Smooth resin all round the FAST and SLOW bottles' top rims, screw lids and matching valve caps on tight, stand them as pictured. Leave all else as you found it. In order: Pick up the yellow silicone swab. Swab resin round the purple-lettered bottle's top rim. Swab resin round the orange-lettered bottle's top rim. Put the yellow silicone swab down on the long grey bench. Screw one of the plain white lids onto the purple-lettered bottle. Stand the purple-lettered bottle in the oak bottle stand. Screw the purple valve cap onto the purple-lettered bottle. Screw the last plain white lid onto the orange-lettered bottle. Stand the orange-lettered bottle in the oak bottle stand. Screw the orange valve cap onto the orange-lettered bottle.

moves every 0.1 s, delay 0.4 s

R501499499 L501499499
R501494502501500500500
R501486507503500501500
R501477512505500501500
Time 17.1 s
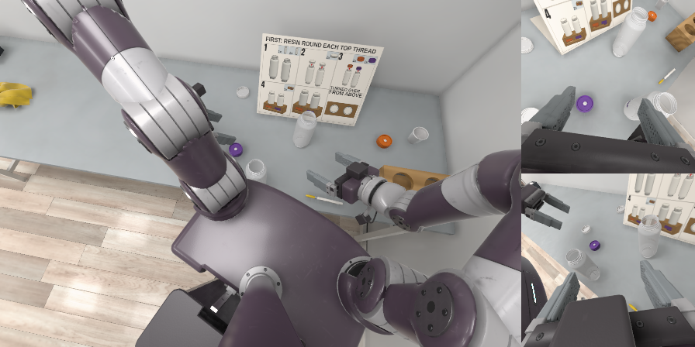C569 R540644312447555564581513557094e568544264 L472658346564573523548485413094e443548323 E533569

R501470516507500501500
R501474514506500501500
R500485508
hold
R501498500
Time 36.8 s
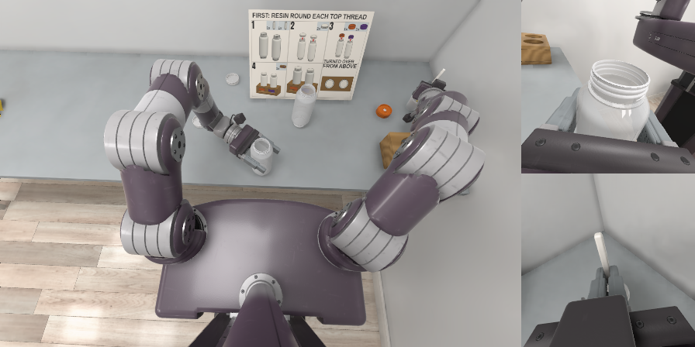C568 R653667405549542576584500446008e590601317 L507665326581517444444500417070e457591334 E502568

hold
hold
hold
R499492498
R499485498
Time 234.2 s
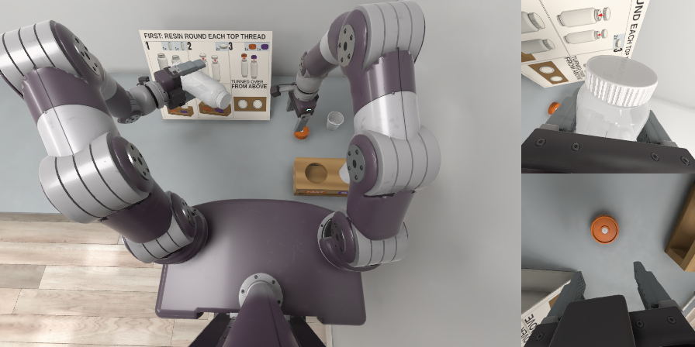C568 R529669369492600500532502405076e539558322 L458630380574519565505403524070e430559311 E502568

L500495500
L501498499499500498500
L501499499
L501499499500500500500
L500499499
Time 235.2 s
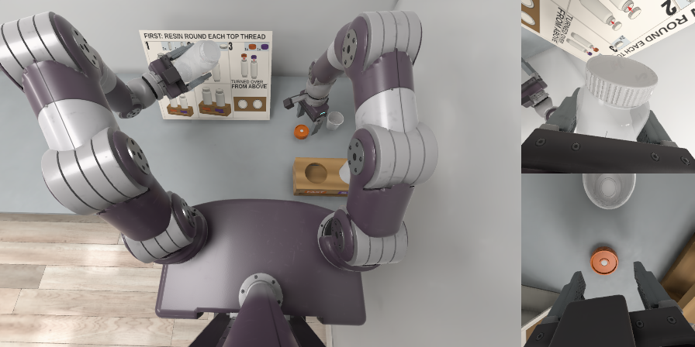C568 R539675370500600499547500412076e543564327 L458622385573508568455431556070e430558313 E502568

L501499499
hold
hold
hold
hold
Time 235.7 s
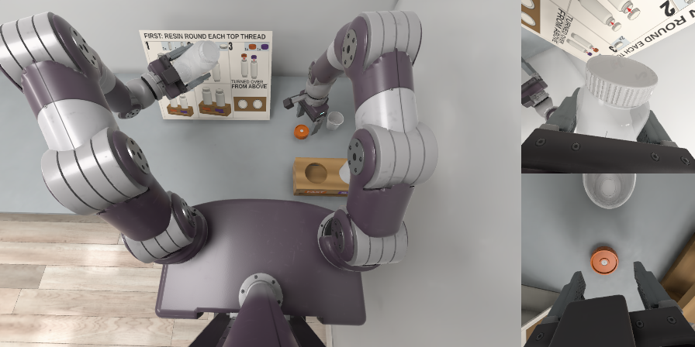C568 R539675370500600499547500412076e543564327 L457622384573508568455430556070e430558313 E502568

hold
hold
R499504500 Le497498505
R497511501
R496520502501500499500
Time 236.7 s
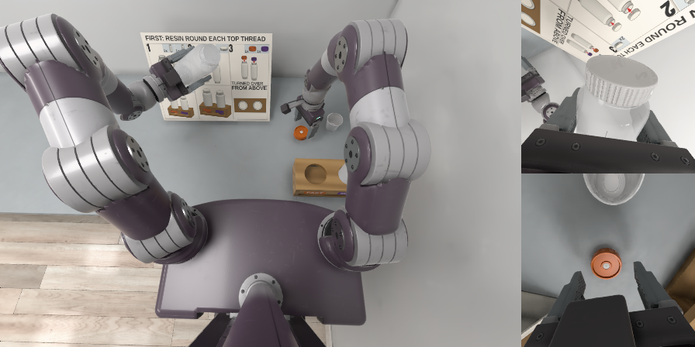C568 R537684371500600500547499412076e542569330 L457624384573508568455430556070e429559315 E502568

R501503499
hold
hold
R500499499500500500460
R500499500500500500460
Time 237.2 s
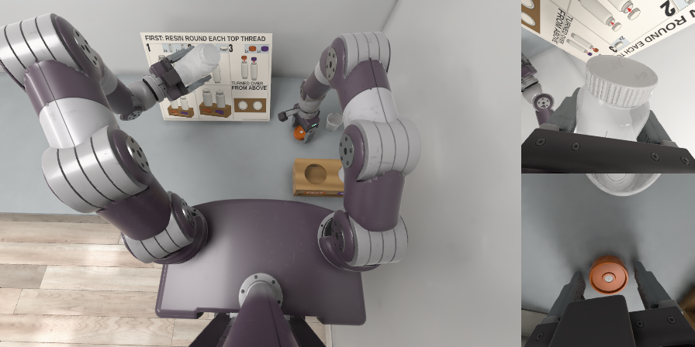C568 R536693371501600500547500412076e540577333 L457624384573508568455430556070e429559314 E502568

R500499500500500500460
R501499499501500500490
R501499499501500500490
R501499499500500500490
R500499499
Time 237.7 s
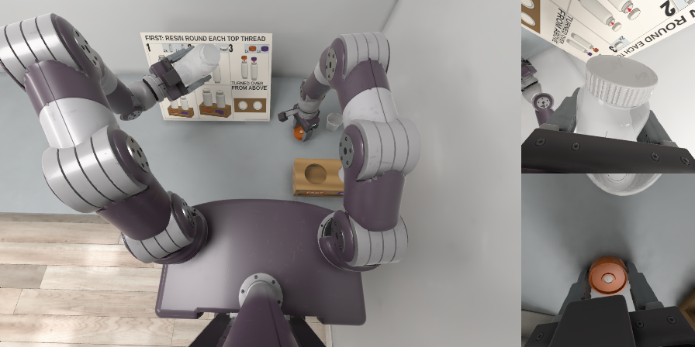C568 R536693371501600500547500412056e540577334 L457624384573508568455430556070e429559314 E502568

hold
hold
hold
hold
hold
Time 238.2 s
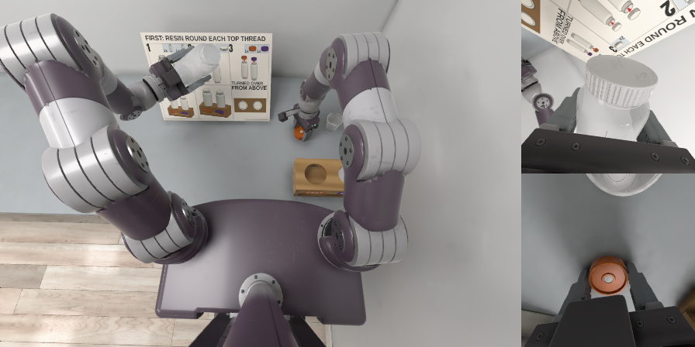C568 R536693371501600500547500412055e540577333 L457624384573508568455430556070e429559314 E502568

hold
R500494499
R499486499501498501500
R493474498502488503500
R486463495503476504500
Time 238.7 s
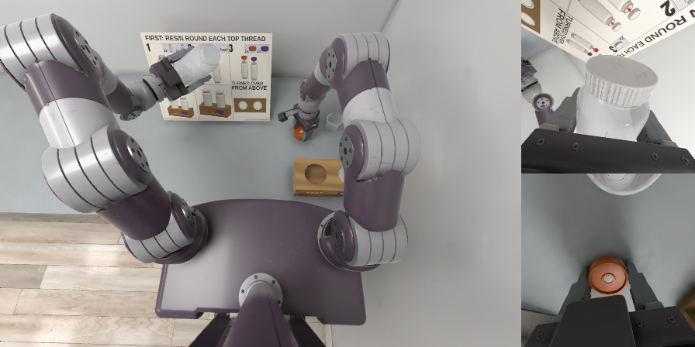C568 R536693371501600500547500412055e540577333 L457624384573508568455430556070e429559314 E502568

R477455493505463506500
R470451492508452507500
R466449492511446507500
R466448492513444507500
R466448491515445506500
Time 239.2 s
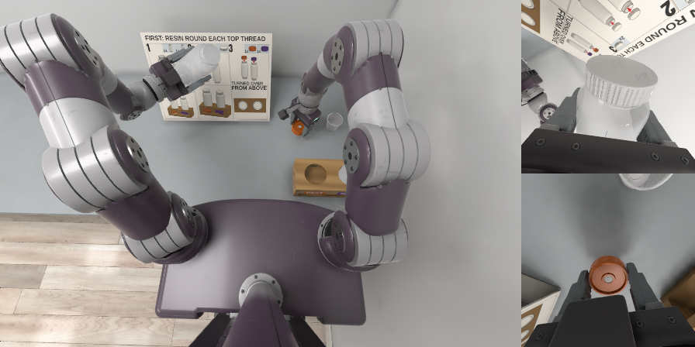C568 R533683370497600503562504421055e540569329 L457624384573508568455430556070e429559314 E502568

R466448491517446504500
R466448492519446503500
R465447491522446502500
R465447491524447501500
R465447491526449500500
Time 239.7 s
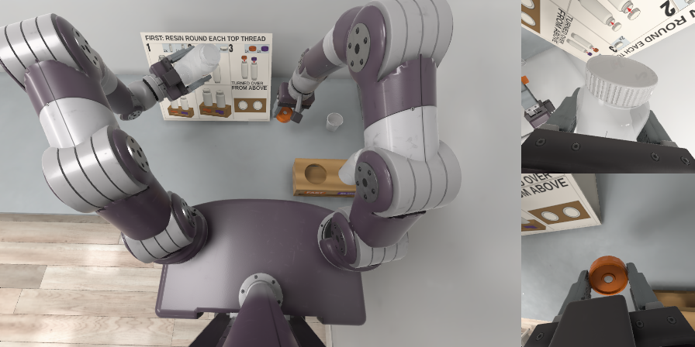C568 R515654366477596514597521515055e538551312 L457624385573508568455430556070e429559315 E502568

R466447492528450499500
R466447492530451498500
R465446492533452497500
R465446491535454496500e503489477 Le500500499
R466447491536456495500
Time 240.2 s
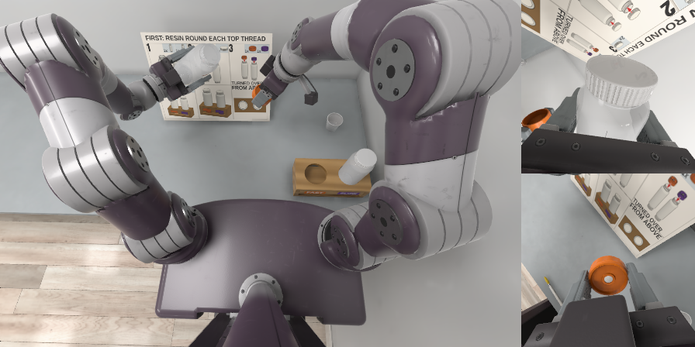C568 R496627362458588523541495591055e539541294 L457624385573508568455430556070e429559315 E502568

R468449491535459495500
R475459493529468496500
R482470495521478497500
R491484497511489499500
R497494498504496500500
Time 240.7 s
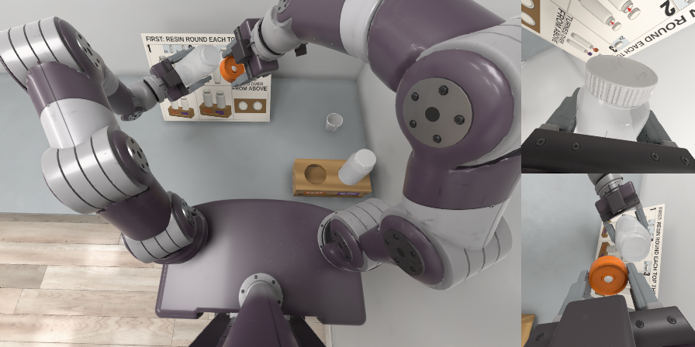C568 R478601357441575532463441572055e540536281 L457625385573508568455431556070e429560315 E502568

hold
hold
R502502503503498499500
R502506508506495497500
R502512516509491495500e494503515
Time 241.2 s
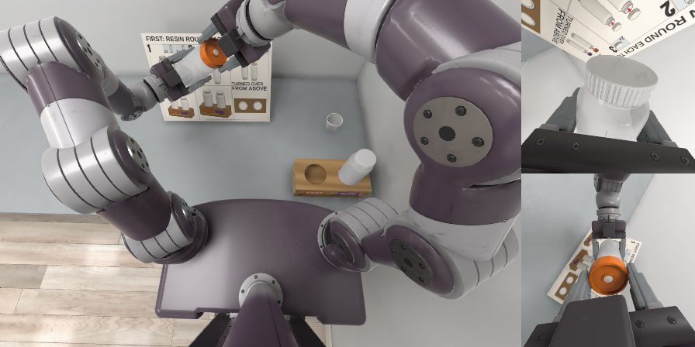C568 R472590356435568533445428542055e541536277 L457625385573508568455431556070e429560315 E502568

R501516521512490494500e492505519
R498516520510492496500e492507518
R496513514506495497500
R496507507
R498503501502499500500
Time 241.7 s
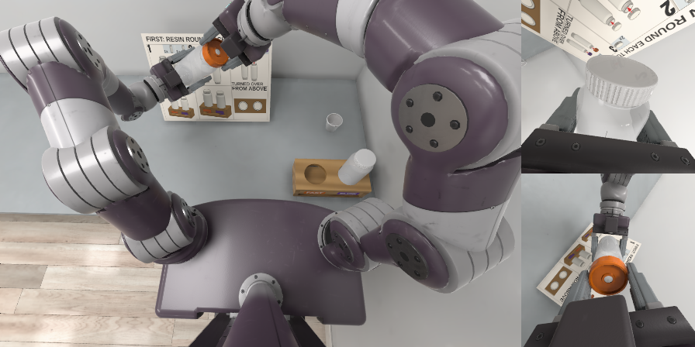C568 R472594361435568534438427529055e539537281 L457625385573508568455430556070e429560315 E502568

hold
hold
R501499499
hold
hold
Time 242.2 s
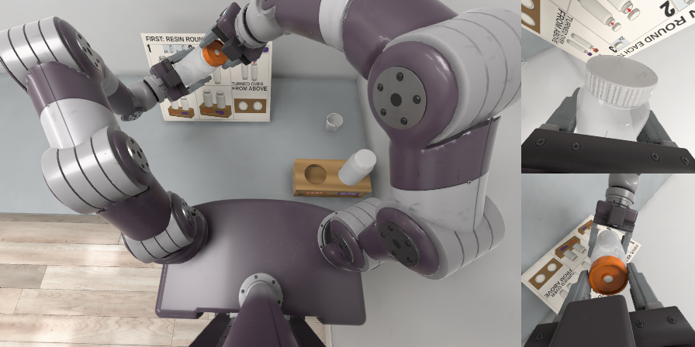C568 R470599367436568535434428518055e537539287 L457625385573508568455431556070e429560314 E502568

R500499499
R499500499
R498501500
R498502501
R498503501
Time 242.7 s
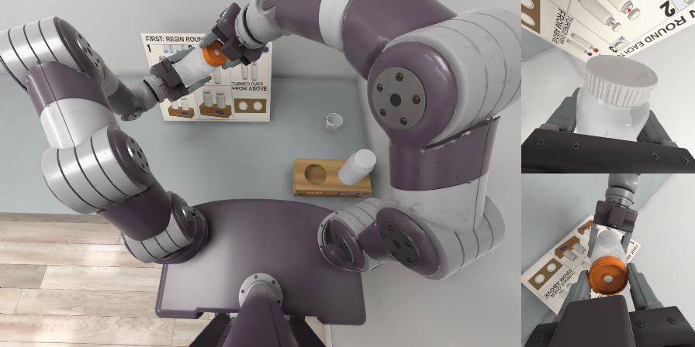C568 R470599367435568535434427518055e537539287 L457625385573508568455431556070e429560315 E502568

R497503501
R497503501
R498503501
R498503501
R497504501
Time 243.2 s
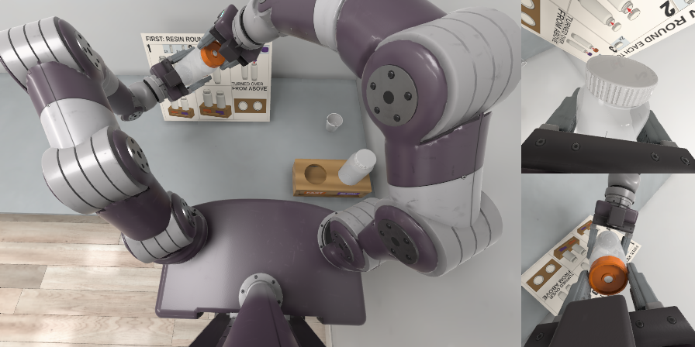C568 R468601367435568535434427518055e536540288 L457625385573508568455431556070e429560315 E502568

R502499498
L502498498
hold
R501499499 L501499499
hold
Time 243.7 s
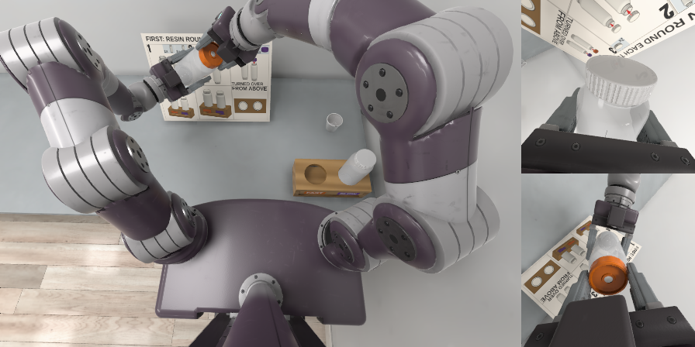C568 R467602368435568535434427518055e535541290 L457625385573508568455431556070e429560315 E502568

hold
R501499499487515507500 L501498499502498499500
R501499498473529515500 L500497500504495498500
R501500499467536519500 L500497500505494497500
R501500499467536519500 L499497500505494497500
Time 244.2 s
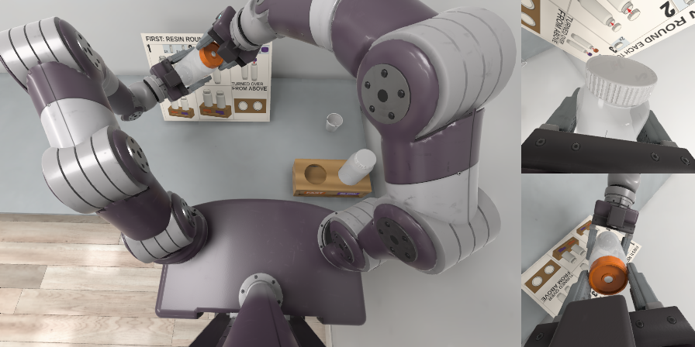C568 R467602368435568535434427518055e535541289 L457625385573508568455431556070e429560315 E502568

R500499499467536519500 L500497500505494497500
R500499499468536519500 L500496500505495497500
R500499499468536519500 L500497500505495496500
R500499499468536520500 L500497500505494496500
R501499500468537520500 L499497499505494496500
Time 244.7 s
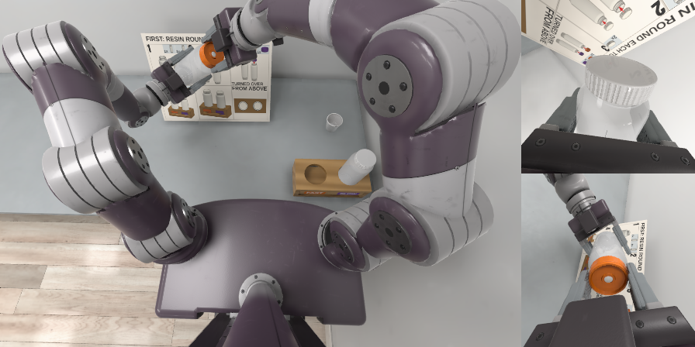C568 R467602368436568535479440577055e535539290 L457624385567500574449428547070e430561315 E502568

R501499500468537520500 L499497499505494497500
R501499500467537519500 L499497499505494497500
R501499500468536519500 L499497499504495496500
R501499500468537519500 L499497499505495497500
R501499500468537519500 L499496499505494497500
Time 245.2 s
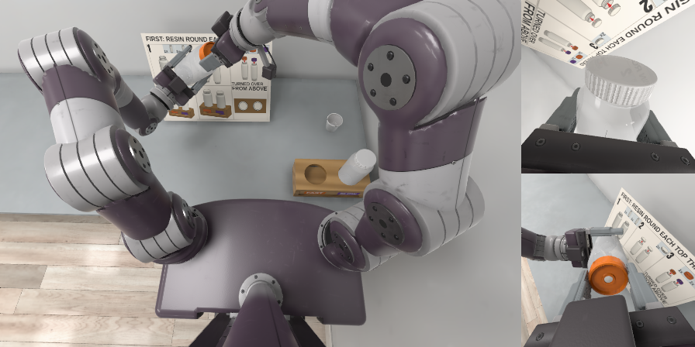C568 R467602368436568535548500588055e534537290 L456623386560489579441427535070e430565317 E502568

R501499500468536519500 L499497499505494496500
R501499500468536519500 L499497499505495497500
R500499499468536519500 L499497499506495497500
R500499499467537519500 L499497498506495496500
R501499499467537519500 L499497498505495496500
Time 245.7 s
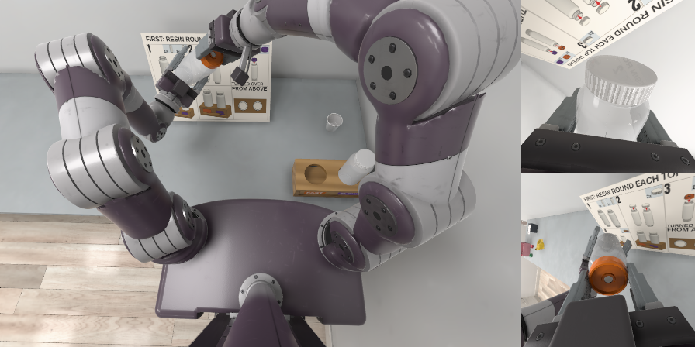C568 R467602368436568535576560524055e534536291 L455622386550479584434428522070e432568319 E502568

R501498500468536520500 L499496499505495497500
R501499500468536520500 L499496499505495496500
R501499500468537519500 L499497498505495496500
R500499500468537519500 L499497498505495496500
R500499500468537519500 L499497498505495496500
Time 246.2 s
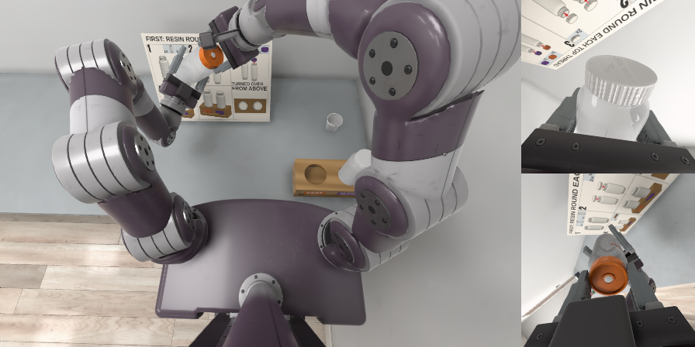C568 R467603368436569535541569440055e534536291 L454621387541469586429430508070e435572321 E502568

R501499500468537519500 L499497498505495496500e508510500
R501499500469536519500 L499497498505495496500
R501498500473532517500 L499497497504495497500
R501500500477527514500e500501500 L499499497503496497500e507507497
R501499500481523511500 L499498498503497498500
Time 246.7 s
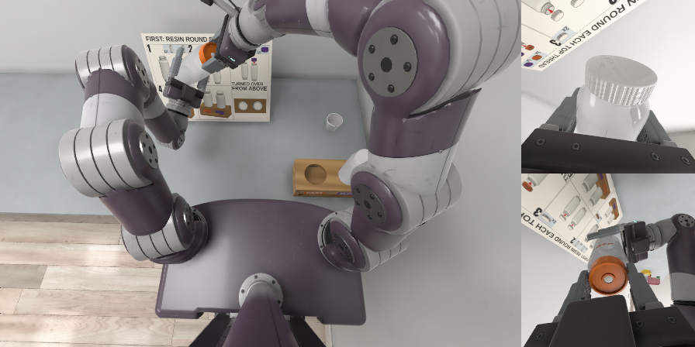C568 R467603368436569534472520406055e533535292 L453620387531458585426433494070e438576324 E502568

R501499500483521510500 L499497498503497498500e506507493
R501498500485519509500 L499497498503497498500
R501499500486518508500 L499497498504496498500e506508495
R501499500489514506500 L499497498
R501499500492510505500
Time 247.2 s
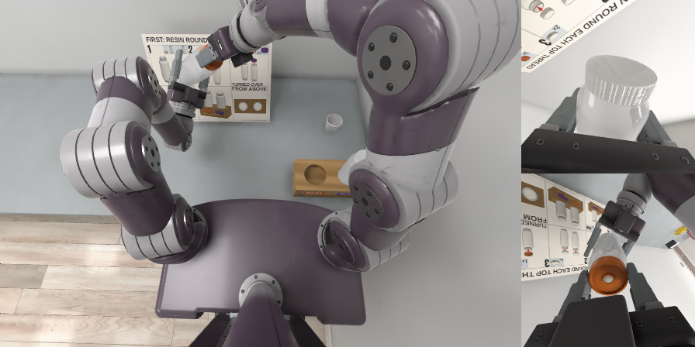C568 R467603368435568534432469433055e533535292 L452620386524452585424437486070e441581323 E502568

R501499498502498499500 L501499499500500500500
R501500498
hold
hold
hold
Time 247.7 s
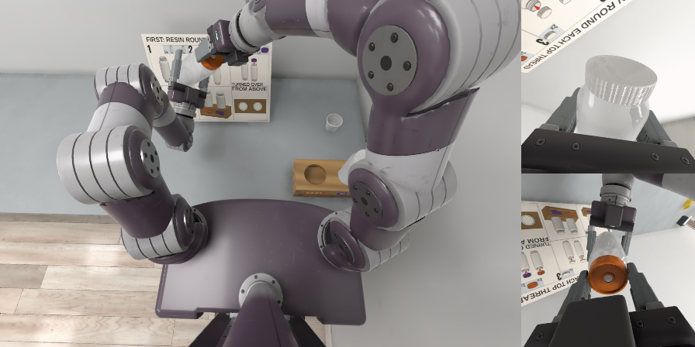C568 R467603368435568535425453453056e533535292 L452620386522451585424437484070e442582320 E502568

R500499498497502501500
R500499498493507504500
R500499498491510506500
R500499498489511506500
R500499499488511506500
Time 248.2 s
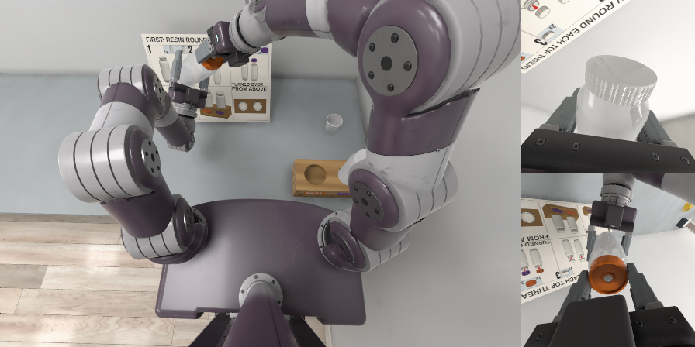C568 R467603368436568535426455451056e533535292 L452620386521450584423438482070e443583321 E502568

R501500499490511506500
R501500498494507504500
R501500498496504503500
hold
hold
